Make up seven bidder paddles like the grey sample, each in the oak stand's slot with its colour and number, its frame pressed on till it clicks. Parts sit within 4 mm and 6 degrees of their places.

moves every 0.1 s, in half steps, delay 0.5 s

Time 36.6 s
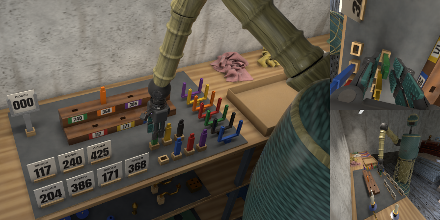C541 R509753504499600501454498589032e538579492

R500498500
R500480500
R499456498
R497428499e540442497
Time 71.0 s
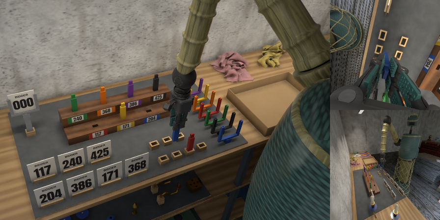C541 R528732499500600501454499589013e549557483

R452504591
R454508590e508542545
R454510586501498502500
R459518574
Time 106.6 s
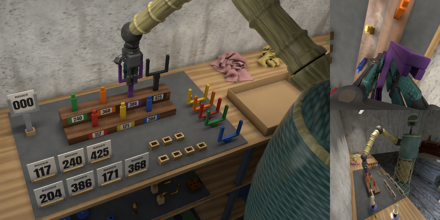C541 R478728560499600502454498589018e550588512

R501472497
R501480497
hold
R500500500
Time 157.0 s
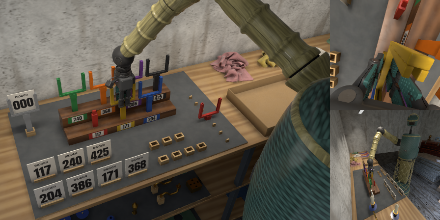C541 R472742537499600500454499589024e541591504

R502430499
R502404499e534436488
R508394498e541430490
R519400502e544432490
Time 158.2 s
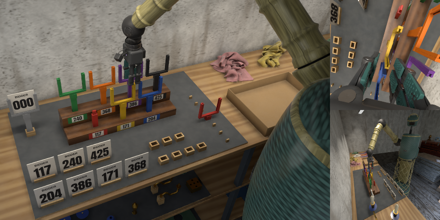C541 R484710539499600501454498589036e557566501

R605512517e558486519
R605512517501500497500e558488519
R606512519
R606512519
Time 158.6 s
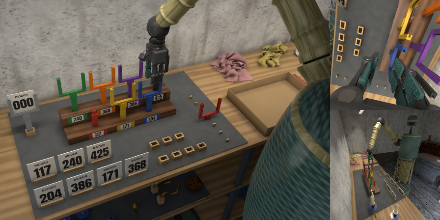C541 R507712543498600501454499589036e570560506

R605512517
R603512518e562496520
R603518518
R599528518
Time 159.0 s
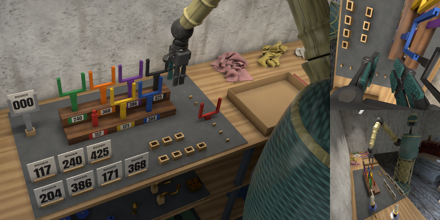C541 R527714547499600501454499589036e584556510

R587550517
R570568514
R545582508e491554542
R521584503
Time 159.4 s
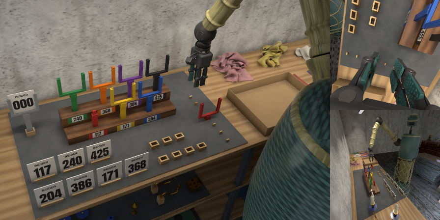C541 R553717552499600501454499589036e597555514

R509564500
R502538499
R498516496
hold
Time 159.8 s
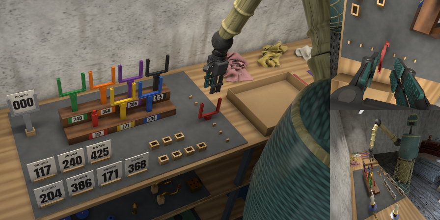C541 R571730555499600501454499589036e605560521

hold
hold
hold
hold
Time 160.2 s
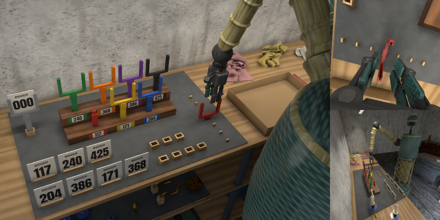C541 R573742556500600501454499589036e600570527

R499522498
R500550500
R500576500
R498590501
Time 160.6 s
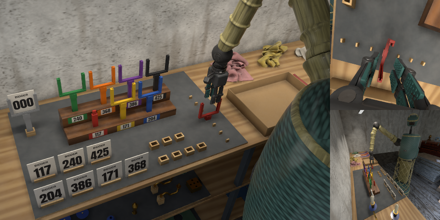C541 R572742555500600501454499589036e599571528

R499590498
R501578497
R501550497
R501522497
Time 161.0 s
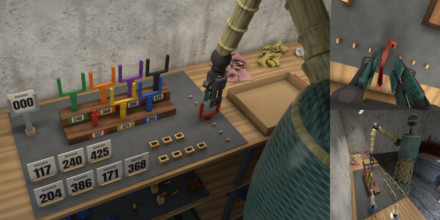C541 R572750555500600501454499589036e597575530

R499506498
R499500498
hold
R500498500500498500464
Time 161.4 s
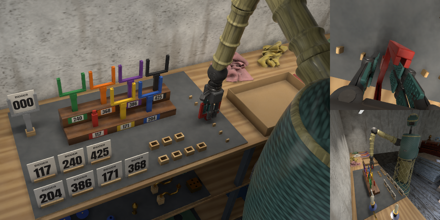C541 R572768555500600501454499589036e588591535

hold
hold
hold
R499496498
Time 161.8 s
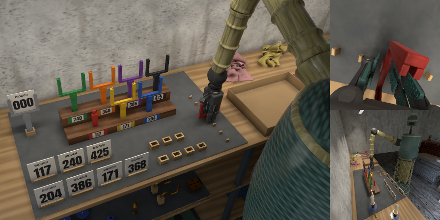C541 R572770555500600501454499589036e587594536

R499478498
R499456498e522460490
R499424498
R499398498
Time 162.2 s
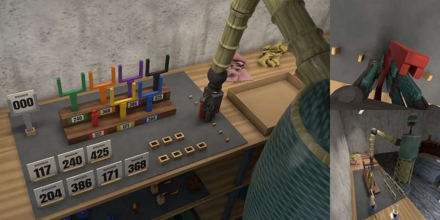C541 R572770556500600501453499588017e587594536

R491386495
R479392492
R451406485e511430457
R427424481e488448459
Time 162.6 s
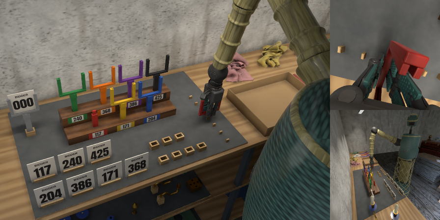C541 R572763556499600501453499588018e590590535

R408446477e463466462
R397460473e449480466
R393470470e446488470
R394472472
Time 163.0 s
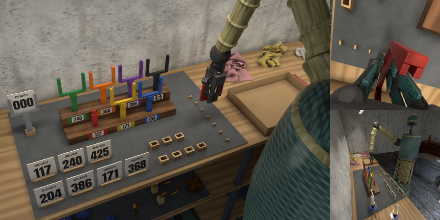C541 R570743555499600501453498588018e597571527

R394472472
R394472472
R393474470e450500473
R393474470e452502474
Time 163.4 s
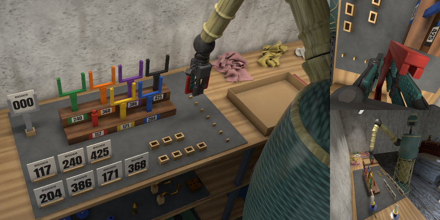C541 R549729549500600501453499588018e590562518

R394474472e452504472
R394474472e452506472
R392472473e452508472
R393472470e451510470
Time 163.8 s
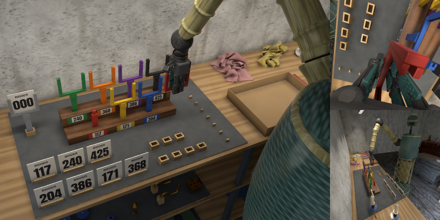C541 R526723543500600501453499588018e577561511

R393474470e451514470
R394474472e451516470
R394474472e452518472
R394472472e452522472
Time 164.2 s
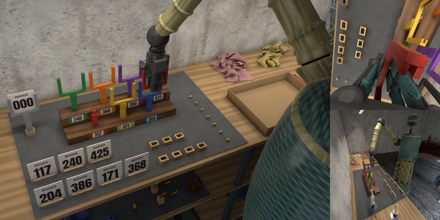C541 R502717537500600501453499588018e566562505

R394476472e449526471
R396482471e447532472
R401500473e444544475
R412524477501502502500e444556480
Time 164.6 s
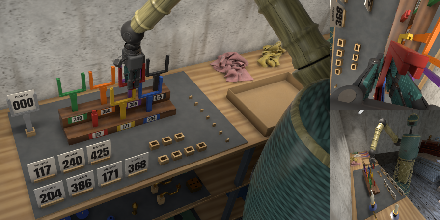C541 R479711531500600501453499588018e555565498

R434558482e447566491
R460586490
R485600496
R498596501
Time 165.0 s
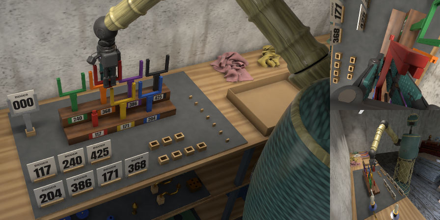C541 R456707525500600501453499588018e543571492

R504574500
R503544501
R502518499
R502504499
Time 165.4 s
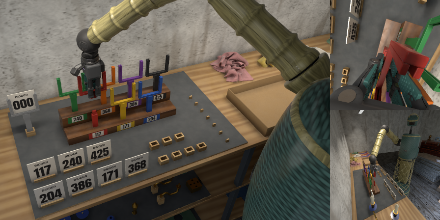C541 R443721521500600501454499589018e531585489

hold
hold
R502504499
R502508499499498498500
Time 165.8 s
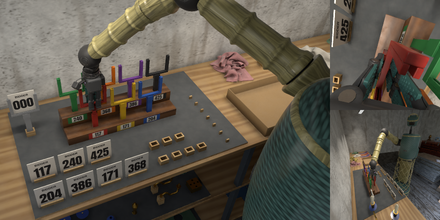C541 R443734522500600501454499589018e527596490

R500512500
R500514500e502512508
R500522500
R500530500
R500534500
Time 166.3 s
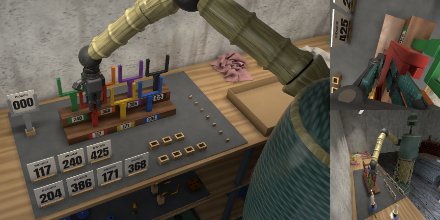C541 R443735522499600501454499589018e526596490

R499532498501500502500
R502532499
R502536499
R502538499
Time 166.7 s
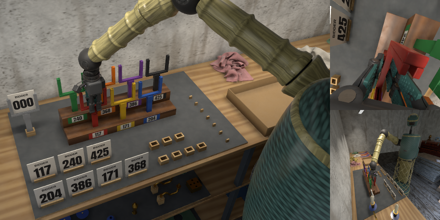C541 R443739522500600501453500588018e526599491

R502536499
R502522499
R502506499
R502490499
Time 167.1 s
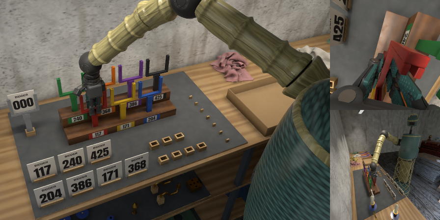C541 R443742522499600501453499588018e525602491

R502476499
R501472497
R501482497
R501494497499500498500
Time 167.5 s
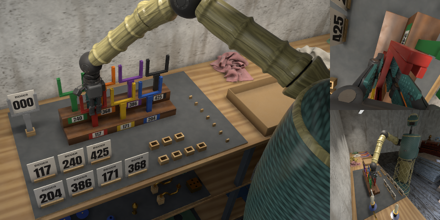C541 R443742522499600501453498588018e525602491

hold
hold
hold
R502508499e502510510
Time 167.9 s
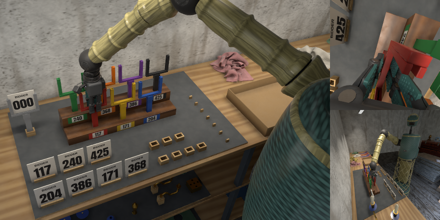C541 R443739522499600501453499588018e526599490

R502516499
R502520499
R502514499
R501506497
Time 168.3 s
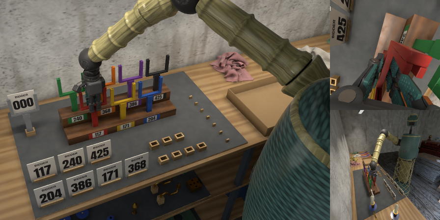C541 R443738522499600501453499588018e526598490

R501502497499500498518
hold
hold
hold
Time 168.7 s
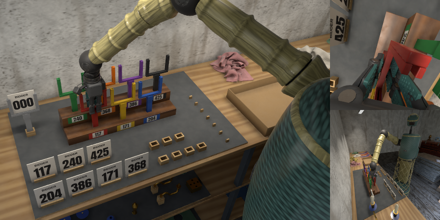C541 R443741522499600501453499588018e526600491

R500496500500500500493
R500480500
R500458500
R500426500
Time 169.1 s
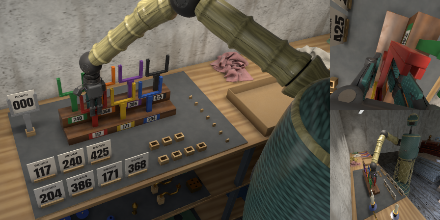C541 R443742521500600501453499588035e525601491

R502402499e528434494
R501392497e532430494
R502400495e528436489
R500426480e518448483
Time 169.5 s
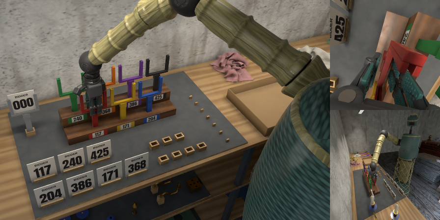C541 R443740522500600501453499588029e526600491

R500458458
R498494430
R498520406
R500536396e475494450
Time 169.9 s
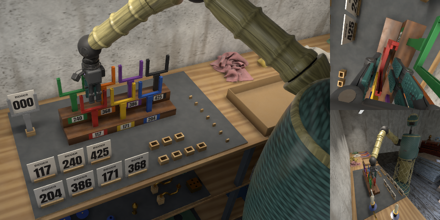C541 R443724522499600501453499588029e531587489

R500540396e475498450
R501540398e471500447
R502540400e469502444
R499540399e471506443
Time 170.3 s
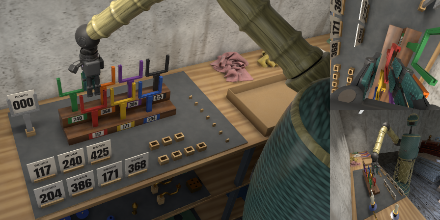C541 R443711513499600501453499588029e532578484

R500542396500500500500e470510441
R500540396e471510438
R501540398e470514437
R501540398e472516436
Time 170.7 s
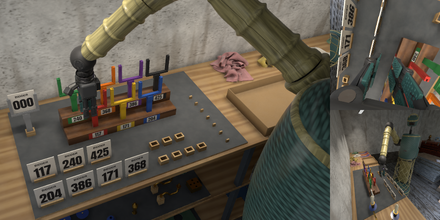C541 R444720490500600501453499588029e526577472

R500542401e472520436
R501546411e473526442
R499550428e475532452
R500544458e480530472
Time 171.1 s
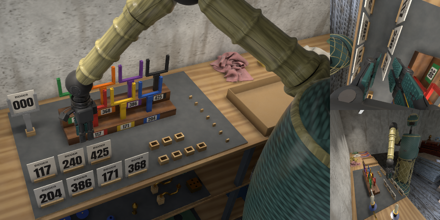C541 R443729468500600501453499588029e520578458

R500534485e487524491
R500518500e495514503
Re499504503
hold
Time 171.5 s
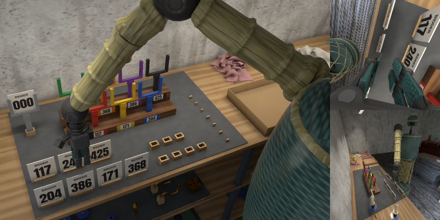C541 R443738447500600501453499588029e514583444

R501498497
hold
R500500500
hold
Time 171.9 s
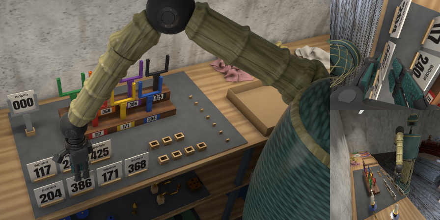C541 R443746441500600501453499588029e510588440

R499500503
hold
R500500500
hold
